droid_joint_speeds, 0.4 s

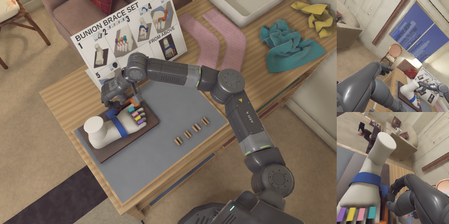R joints 106 46 -81 70 98 -65 -19, 673 -260 77, 0 -1 -100, 75 66 -1, 19, tips 15 29 124, 24 63 125, 6 63 125, -10 40 59, -21 40 54. L joints 45 63 -4 116 -80 49 -113, 526 226 238, 11 -97 -21, -99 -12 2, 96, tips 15 12 123, 21 -106 124, 4 -106 125, -13 -107 122, -28 -104 102. Torso joints 130. Base. Camera 277 48 1019, 20 -36 -91, -87 -49 0

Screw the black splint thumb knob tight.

[0.13, -0.04, -0.21, 0.51, -1.20, -0.32, 2.43, 0.95, 0.000, 0.000, 0.000, 0.000, 0.000, 0.000, 0.000, 0.000, 0.000, 0.000, 0.001, -0.003, -0.001, 0.002, -0.006, 0.00, 0.00, -0.01, 0.00, 0.00, 0.00, 0.00, 0.00, 0.000, 0.000, 0.000, 0.000, 0.000, 0.000, 0.000, 0.000, 0.000, 0.000, 0.000, 0.000, 0.000, 0.000, 0.000, 0.000, 0.000, 0.000, 0.000]
